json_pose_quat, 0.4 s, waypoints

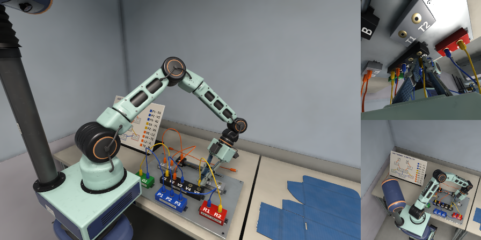R 308 -258 88, -52 28 -81, -48 -88 1, 12. Base. Camera -251 -463 617, 80 46 -39, 51 -86 2
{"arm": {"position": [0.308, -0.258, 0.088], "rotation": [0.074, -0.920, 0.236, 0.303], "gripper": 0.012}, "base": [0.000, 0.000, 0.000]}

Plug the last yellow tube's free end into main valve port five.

{"arm": {"position": [0.307, -0.257, 0.075], "rotation": [0.073, -0.921, 0.236, 0.302], "gripper": 0.007}}
